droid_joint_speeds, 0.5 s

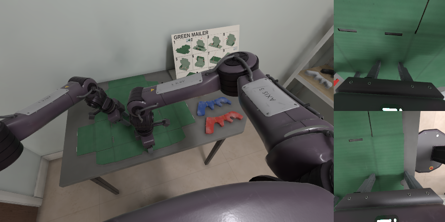R joints 83 15 -109 90 -68 -8 73, 435 -28 14, 3 0 -100, -100 -2 -3, 82. L joints 73 17 -93 53 -60 12 35, 590 46 18, 1 -40 -92, 100 0 1, 49. Torso joints 746. Base. Head -17 53. Camera 120 -21 650, 58 -18 -80, -30 -96 0

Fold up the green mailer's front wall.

[0.05, 0.04, 0.04, 0.09, -0.04, -0.03, 0.06, 0.27, 0.00, 0.00, 0.00, 0.00, 0.00, 0.00, 0.00, 0.55, 0.000, 0.000, 0.000, 0.000, 0.00, 0.00]
